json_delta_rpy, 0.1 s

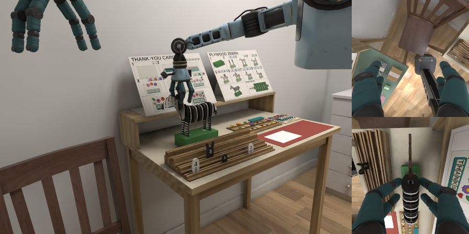R 568 -303 220, -1 0 -100, 86 -50 0, 31, tips 19 -23 132, 19 24 132, -19 30 131, -19 -30 131. L 497 320 447, 0 0 -100, 0 -100 0, 112, tips 19 66 131, 19 -66 131, -19 -66 131, -19 66 131. Base. Camera 107 634 427, 45 -85 -26, -89 -45 -4

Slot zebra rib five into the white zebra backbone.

{"right": {"position": {"x": 0.0, "y": -0.1, "z": -3.5}, "grip": 0.14}}
